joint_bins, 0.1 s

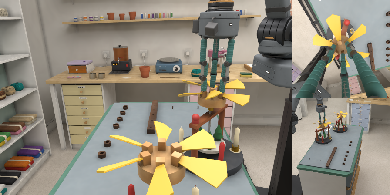R joints -53 12 15 109 -18 64 94, 401 335 1072, 3 1 -100, 93 35 3, 41. Torso joints 823. Base. Camera 526 959 1256, 11 -94 -33, -99 -10 -4

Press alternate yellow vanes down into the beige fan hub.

128 128 128 128 128 128 128 79 128 128 128 128
